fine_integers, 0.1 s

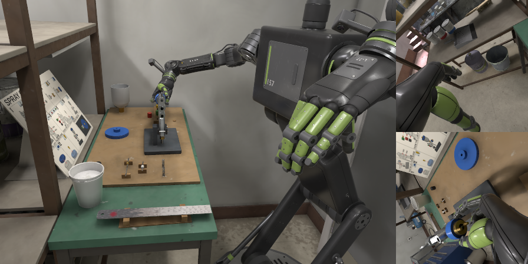R 320 -470 176, 23 97 1, 50 -11 -86, 13, tips -2 27 124, 31 66 125, 7 44 69, -10 42 62, -22 41 56. L 332 385 352, 0 0 -100, -100 0 0, 96, tips 15 12 123, 21 -106 124, 4 -106 125, -13 -107 122, -28 -104 102. Base. Camera 637 653 534, -37 -84 -40, -92 39 4
31955,-46978,17627,-15746,-2488,-6059,1319,-173,2667,12440,3135,6551,12536,671,4422,6913,-1024,4162,6245,-2177,4058,5616,33237,38490,35222,22209,-22214,8,9600,1504,1197,12309,2111,-10564,12424,395,-10618,12530,-1256,-10691,12154,-2815,-10437,10222,0,0,0

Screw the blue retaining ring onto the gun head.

31946,-46940,17631,-15744,-2491,-6050,156,1078,3218,12339,2276,5956,12335,670,4422,6836,-1027,4163,6264,-2106,4065,5525,33228,38493,35224,22203,-22208,0,9600,1502,1197,12309,2112,-10563,12425,394,-10617,12531,-1257,-10692,12154,-2815,-10436,10223,-1,-1,1
